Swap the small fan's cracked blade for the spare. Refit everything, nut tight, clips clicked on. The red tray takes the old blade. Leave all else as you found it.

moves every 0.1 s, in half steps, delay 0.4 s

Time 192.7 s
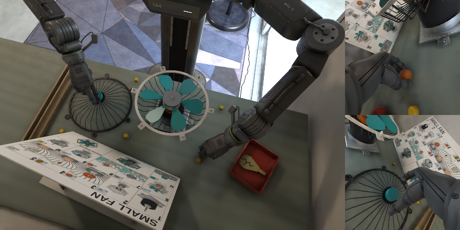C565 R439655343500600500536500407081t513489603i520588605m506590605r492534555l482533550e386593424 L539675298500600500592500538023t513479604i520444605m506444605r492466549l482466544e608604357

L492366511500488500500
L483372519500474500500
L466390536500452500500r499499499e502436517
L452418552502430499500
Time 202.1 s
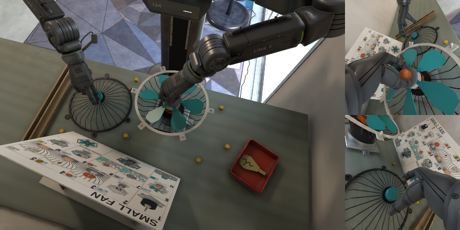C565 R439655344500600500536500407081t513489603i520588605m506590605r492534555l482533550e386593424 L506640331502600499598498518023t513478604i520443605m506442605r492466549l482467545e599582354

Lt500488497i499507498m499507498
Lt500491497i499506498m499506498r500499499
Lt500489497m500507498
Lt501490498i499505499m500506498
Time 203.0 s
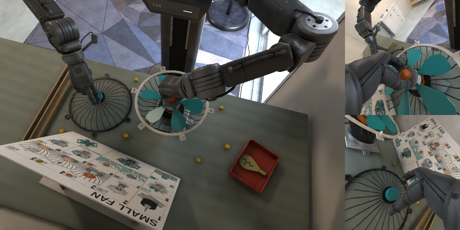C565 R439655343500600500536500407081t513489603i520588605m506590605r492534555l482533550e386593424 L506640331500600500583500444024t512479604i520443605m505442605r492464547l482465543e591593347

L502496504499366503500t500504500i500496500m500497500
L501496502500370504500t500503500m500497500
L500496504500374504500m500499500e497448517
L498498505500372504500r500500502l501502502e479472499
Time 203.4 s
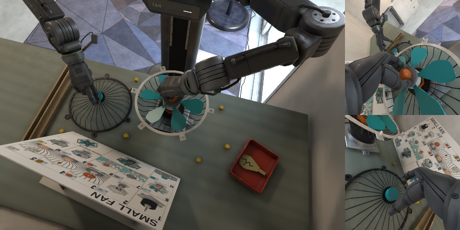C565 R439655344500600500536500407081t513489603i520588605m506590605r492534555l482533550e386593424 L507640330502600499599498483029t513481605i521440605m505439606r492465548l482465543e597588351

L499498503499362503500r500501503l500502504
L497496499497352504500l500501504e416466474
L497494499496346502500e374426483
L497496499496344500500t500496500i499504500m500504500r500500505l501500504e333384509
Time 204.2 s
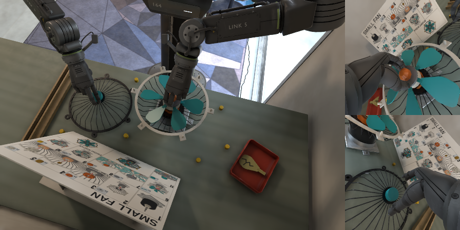C565 R439655343500600500536500407081t513489603i520588605m506590605r492534555l482533550e386593424 L506640331500600502516498599033t512483605i520438605m505438605r492466552l482467548e581568352

L504496500499534498500t501495499i499503499m500503499
L505498502500596500500t501488497i499506498m500506497r500500498l500500498
L504498505500636500500t501481494i499508498m500508496e645550474
L503498505500652500500r500500497e670580471
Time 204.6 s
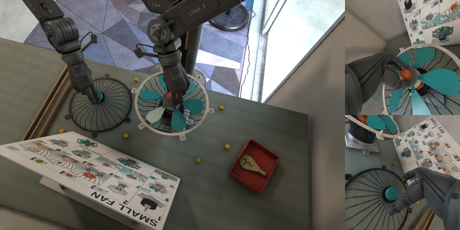C565 R438655344500600500536500407081t513489603i520588605m506590605r492534555l482533550e386593424 L506640330500600500453500588026t512480605i520442606m505442606r492466555l482467550e558554360

L504498503500658500500t499482495i499509498m500508497l501500498e669598478
L505498502498656501500m500510497r500500498e648598493
L504498503497648504500r500500498l501500498
L503498501497638504500t499484495r500500498l500500498e576580497
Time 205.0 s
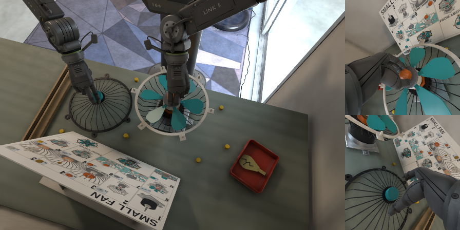C565 R439655344500600500536500407081t513489603i520588605m506590605r492534555l482533550e386593424 L506640331501600501514499599022t514478604i520443605m505442605r492466553l482467548e576559357

L502498499499632503500e549596483
L502498499499632503500r500500498l500500498
L502498499502638504500
L503498501502646504500
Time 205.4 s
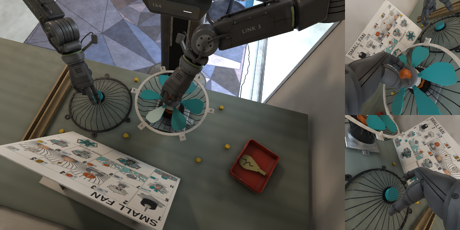C565 R439655343500600500536500407081t513489603i520588605m506590605r492534555l482533550e386593424 L506640331502600500584498555022t513477604i520442605m505442606r492466551l483467546e596573356

L501498502503634505500t499490498i499506499m500506498e442558459
L502496504503592505500t500498500i500501500m500501500r500500501
L502496504502528504500t500501500i500499500m500499500l500500501
L502498504500450500500t500501500i500498500m500498500
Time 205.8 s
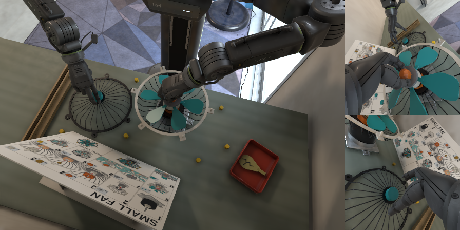C565 R439655344500600500536500407081t513489603i520588605m506590605r492534555l482533550e386592424 L506640330502600499598498482022t513477604i520443605m506442605r492466549l483467544e597588351

L504498503500396500500t500501500i500498500m500498500
L503498501500370500500t500502500i500497500m500497500e548442539
L501498502499366503500t500504500i500496500m500496500r500500501l500500501
L499498503500370504500i499496499m500497499r500500502
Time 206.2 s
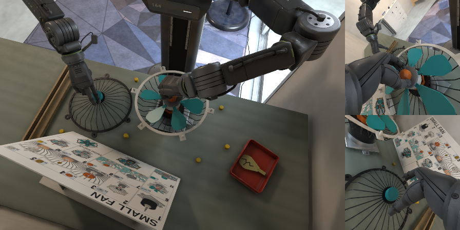C565 R439655343500600500536500407081t513489603i520588605m506590605r492534555l482533550e386593424 L506640330500600500589500454026t513480605i521441606m506440606r492466550l482467545e593591349

L500496504500374504500t500503500i499498500m500499500l500500501e493454512
L498496505499370503500i499500500m500501500l500500501
L499496503499360503500i500501500r500500502l500500501
L497496499497350504500l500500501e404458475
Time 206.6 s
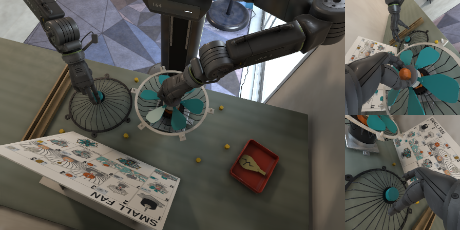C565 R439655343500600500536500407081t513489603i520588605m506590605r492534555l482533550e386593424 L507640330502600500596498527033t513482605i520437605m506436606r492466551l482467546e599581355

L497496499496344502500l500500501e362416489
L498496501496342500500t500495500i500505500m500506500r499500503l500500503e322378517
L500496500496342497500e298362551
L503494501496364497500t499495500m500506500e323396557
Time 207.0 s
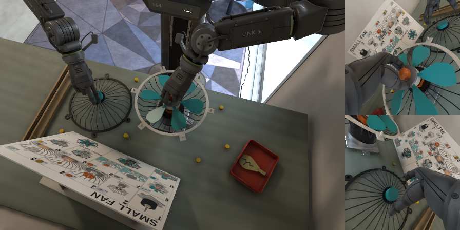C565 R439655343500600500536500407081t513489603i520588605m506590605r492534555l482533550e386593424 L507640331501600502551498586034t513484605i520437605m506437606r492466553l482467547e592575353

L503494501495410498500t499495500i500502500m500501500
Lt500498499i500501500m499503499
L505498502499484498500t501492498i499505499m499507497r500500498l500500499
L505498502t502485496i499508498m499510496l501500498
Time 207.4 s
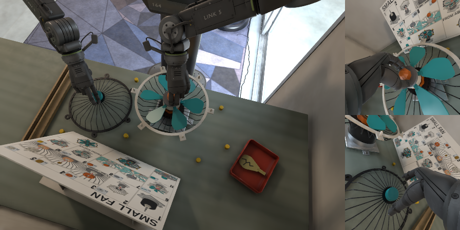C565 R438655343500600500536500407081t513489603i520588605m506590605r492534555l482533550e386593424 L506640331499600501467499595026t513480605i520441605m506441606r491466556l482467550e563556358

Lt502482495i499509498m500510497r500500497
L501498502500500500500t501487497i499506499m500505499l501499498
L501498502500506500500r500500498l501500498
L503498501500546500500r500500498
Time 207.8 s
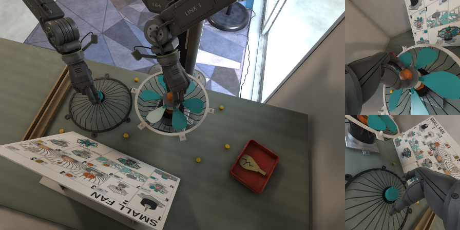C565 R439655343500600500536500407081t513489603i520588605m506590605r492534555l482533550e386592423 L506640331500600500449500586024t513479605i520442605m505443605r491466555l482467549e556553360

L503498501500594500500m500505498r500500498l500500498
L503498501501632502500r500500498l500500498e641540479
L502498504501650502500t501486496i499507498m500506498r500500498e670576471
L502498504501656502500t501484496i499508498m500507498r500500498l500500498e673596476
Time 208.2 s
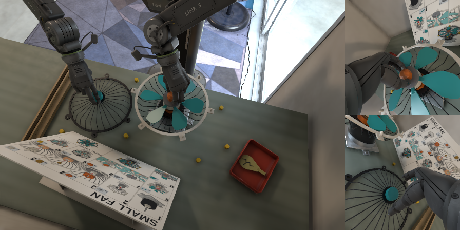C565 R438655344500600500536500407081t513489603i520588605m506590605r492534555l482533550e386593424 L506640331501600500455500589024t513479605i520442605m505443605r491466552l483467547e558553360

L504498503498656501500t502483495i499509497m500508497r500499498e652602489
L504498503498648501500l500499499
L501498502496638502500i499510497r500499499l500499499e577576498
L501498502499630503500t501485495r500499499e551592486
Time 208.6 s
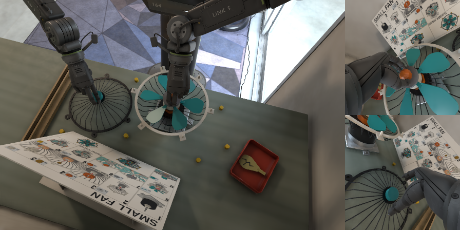C565 R439655343500600500536500407081t513489603i520588605m506590605r492534555l482533550e386593424 L506640331500600501532499595023t512478604i520441605m505443605r492467550l482467545e582562356

L501498502499630503500
L501498502501636502500
L502498504501644502500
L500496504504642503500t501489497i499507499m501506498r500499499l500499500
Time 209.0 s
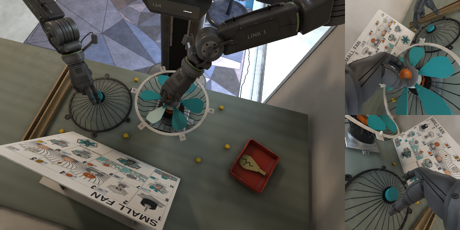C565 R439655343500600500536500407081t513489603i520588605m506590605r492534555l482533550e386593424 L507640330502600500591499542023t512477604i520441605m504442605r492465548l482466543e598576356

L501496506504602503500t500497500i500502500m500502500r500499500l500499500
L501496506502544504500t500501500i500499500m500499500r500501500l500501500e472516484
L503498505501466502500t500501500r500501500l500501500
L504498505500404500500t500501500i500498500m500498500e546458531
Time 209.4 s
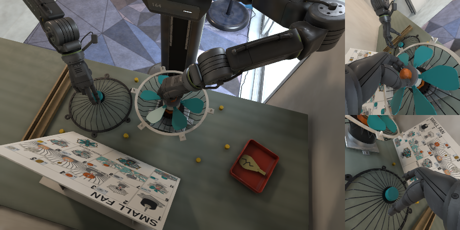C565 R438655343500600500536500407081t513489603i520588605m506590605r492534555l482533550e386593424 L506640330502600499594498466023t512477604i520441605m504442605r492465548l482466543e595590350

L504498503500372500500t500502500i500497500m500497500
L502498504499366503500t500503500i500497500m500497500
L500498504499368503500m500497500
L498496505499372503500e496450515
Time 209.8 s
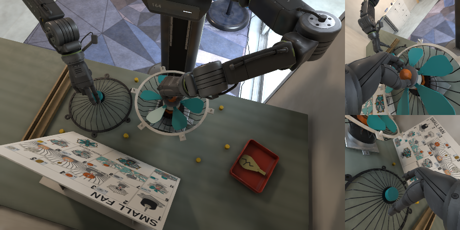C565 R439655343500600500536500407081t513489603i520588605m506590605r492534555l482533550e386593424 L506640330500600500591500458027t512479605i520440605m504441605r492465548l481466543e593592348

L497496504499372503500i500501500m500500499r500500501
L498496501497362504500t501502500m500501500r500500503l500500502
L497496499497352504500l501501503
L496496502497346504500m501500500e371424485
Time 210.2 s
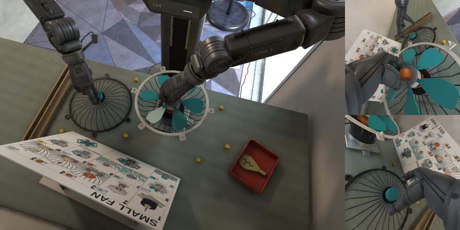C565 R439655343500600500536500407081t513489603i520588605m506590605r492534555l482533550e386593424 L507640331502600500592498540033t512482605i520436605m504437606r492465548l481466543e599579355

L496496502496344502500t500496500i500503500m501504500r500501506l501501505e330382511
L501496502496342497500t500495500i500505500m501505500e300358546
L504494500496356497500t500495500m500505500e313386559
L504494500495400498500t500496500i500505500m500501500
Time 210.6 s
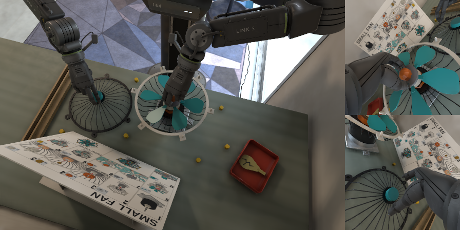C565 R439655343500600500536500407081t513489603i520588605m506590605r492534555l482533550e386593424 L507640331500600502535498594033t513483605i520437605m505437605r492466550l482467546e588573352

L505494502497462499500t500499500i499501500m500502500
L504498500499540498500t501492498i499503499m500504498r500500499
L504498500500602500500t502485495i499506498m500507497r500500497l500500498
L502500504500640500500t502481494i499508498m500508497e649556473
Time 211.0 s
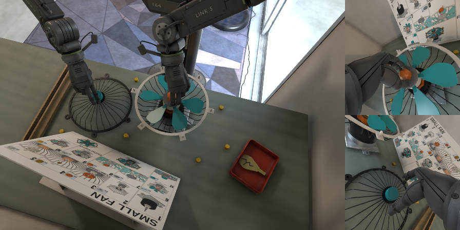C565 R438655344500600500536500407081t513489603i520588605m506590605r492534555l482533550e386593424 L506640331499600500457499590026t512480605i520441605m505441606r492467556l482467550e560554359

L502498504500654500500m500506498l501500498e673584472
L504498503500656500500m500507498r500500498l501499498e669602478
L504498503498654501500i499508498r500500498e640594495
L504498503496644502500r500500498l500500498
